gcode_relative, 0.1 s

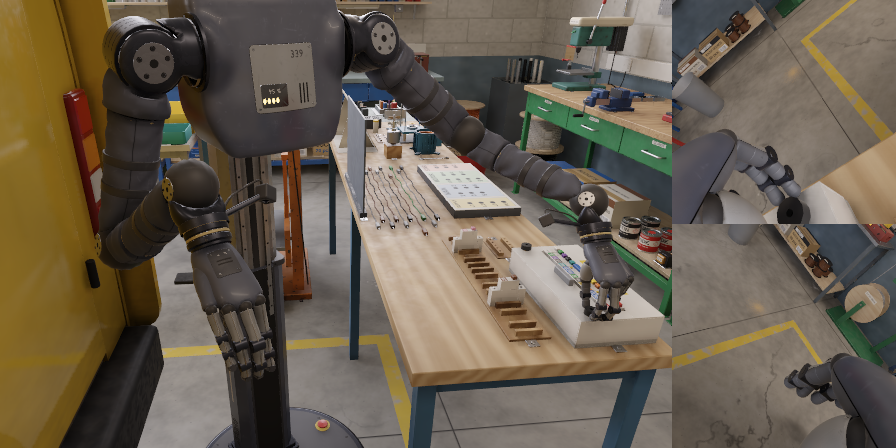R 404 -231 242, 0 0 -100, 100 0 0, 96, tips 15 -12 123, 21 106 124, 4 106 125, -13 107 122, -28 104 102. L 518 477 86, -1 1 -100, -90 44 1, 27, tips 14 -25 124, 25 -66 125, 7 -68 125, -10 -43 56, -22 -42 52. Base. Camera 926 -438 664, -75 51 -41, 56 83 0

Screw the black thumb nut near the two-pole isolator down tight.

T2 G91 G1 X0.0 Y0.0 Z0.0 A-0.3 B-0.3 C8.0 S35.4
T2 M100 (index) 0.0 1.9 1.0
T2 M100 (little) 0.9 2.0 0.5
